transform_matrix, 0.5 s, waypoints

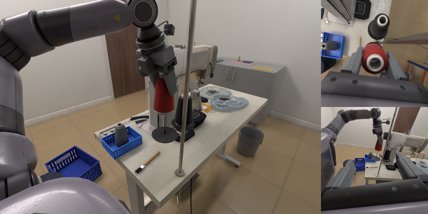R 326 -78 463, 10 99 -7, 93 -7 35, 94. L 436 378 368, 37 1 -93, 2 -100 -1, 52. Camera 121 66 529, 61 64 -46, 72 -69 0
right matrix: -0.341 0.934 0.105 0.326 0.102 -0.074 0.992 -0.078 0.935 0.348 -0.070 0.463; gripper: 0.094
left matrix: 0.927 0.023 0.374 0.436 0.019 -1.000 0.014 0.378 0.374 -0.006 -0.927 0.368; gripper: 0.052

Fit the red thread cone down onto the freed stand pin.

left matrix: 0.926 0.015 0.377 0.433 0.011 -1.000 0.011 0.369 0.377 -0.006 -0.926 0.366; gripper: 0.042
